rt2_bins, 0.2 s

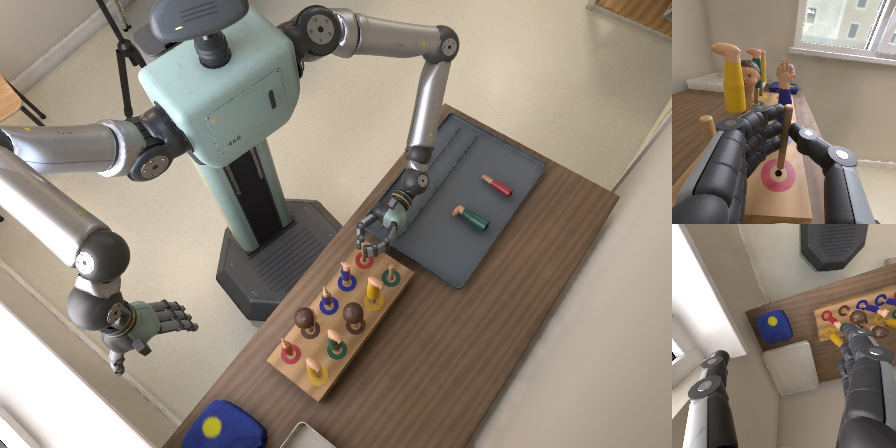R 431 -441 462, 0 0 -100, 0 100 0, 126, tips 0 -75 145, 23 74 147, 0 74 147, -23 74 147. L 434 74 125, 22 -97 -5, -97 -23 3, 5, tips 0 14 145, 23 -8 146, 0 -9 146, -23 -10 146. Base. Camera 882 -292 1454, -37 24 -90, 64 76 -6

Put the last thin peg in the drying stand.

0 128 128 128 128 128 128 0 128 128 128 128 128 128 128 128 128 128 128 128 128 130 126 128 128 128 255 128 128 128 128 128 128 128 128 128 128 128 128 128 128 128
